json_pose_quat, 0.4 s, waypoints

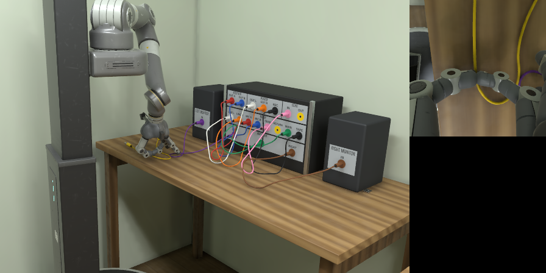R 266 146 18, 7 36 -93, 99 12 12, 0, tips 0 -12 159, 30 94 177, 0 6 162, -30 108 171. Camera -419 -1528 599, 47 84 -27, 88 -48 3
{"arm": {"position": [0.266, 0.146, 0.018], "rotation": [0.092, -0.644, -0.742, -0.160], "gripper": 0.000, "thumb": [0.000, -0.012, 0.159], "index": [0.030, 0.094, 0.177], "middle": [0.000, 0.006, 0.162], "ring": [-0.030, 0.108, 0.171]}}

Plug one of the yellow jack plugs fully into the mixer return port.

{"arm": {"position": [0.272, 0.129, 0.015], "rotation": [0.090, -0.641, -0.746, -0.157], "thumb": [0.000, -0.001, 0.152], "index": [0.030, 0.092, 0.178], "middle": [0.000, -0.012, 0.150], "ring": [-0.030, 0.105, 0.173]}}
